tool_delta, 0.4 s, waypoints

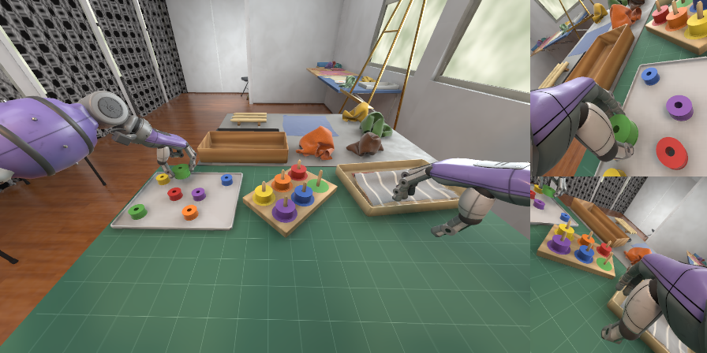R 275 240 214, -7 98 16, -36 -18 92, 60, tips 15 9 125, 21 84 125, 4 84 125, -13 85 122. L -255 309 442, 0 100 0, -72 0 -69, 40, tips 15 -18 124, 24 -72 125, 6 -74 125, -10 -41 57. Base. Head 0 37. Camera 362, 0 60 80, 100 0 0

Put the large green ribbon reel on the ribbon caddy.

R500500500t500500500i500500500m500500500r500500500 L521482449500500500485t500485497i499508499m501509497r500499498 B500500500 E500500
